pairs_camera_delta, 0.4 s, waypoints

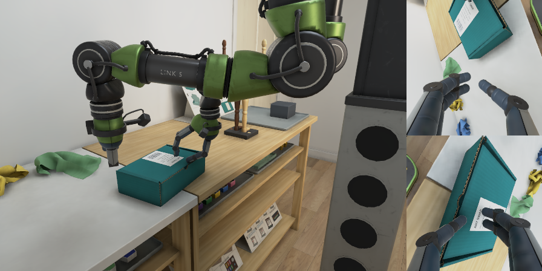R -60 60 868, -59 77 26, -81 -55 -20, 27, tips 0 -22 145, 12 22 147, -12 22 146. L -218 38 660, -24 50 83, 27 86 -43, 14, tips 0 16 145, 12 -15 146, -12 -15 146. Base. Camera 436, -1 -95 -32

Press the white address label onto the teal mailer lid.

R: position x=+6 y=+4 z=-1 rotation rx=-0.4 ry=+0.1 rz=-0.5 grip=+17 thumb thumb_x=+0 thumb_y=-17 thumb_z=+3 index index_x=+0 index_y=+0 index_z=+0 middle middle_x=+0 middle_y=+1 middle_z=+0 | L: position x=+1 y=+0 z=+0 grip=-1 thumb thumb_x=+0 thumb_y=-1 thumb_z=+0 index index_x=+0 index_y=+0 index_z=+0 middle middle_x=+0 middle_y=+0 middle_z=+0 | base forward=+0 left=+0 turn_left=+0.0
